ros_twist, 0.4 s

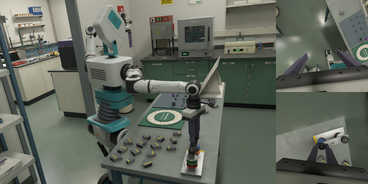R -83 -741 931, 0 0 -100, -100 3 0, 28. L 437 242 1277, 0 0 -100, 0 -100 0, 128. Base. Camera -918 -1236 1519, 66 67 -32, 69 -72 -10

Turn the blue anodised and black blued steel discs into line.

right_twist: {linear: {x: 0.000, y: 0.000, z: 0.002}, angular: {x: 0.00, y: 0.00, z: -0.40}}
right_gripper: {position: 0.020}
left_twist: {linear: {x: 0.000, y: 0.000, z: 0.000}, angular: {x: 0.00, y: 0.00, z: 0.00}}
left_gripper: {position: 0.128}
cmd_vel: {linear: {x: 0.000, y: 0.000}, angular: {z: 0.000}}
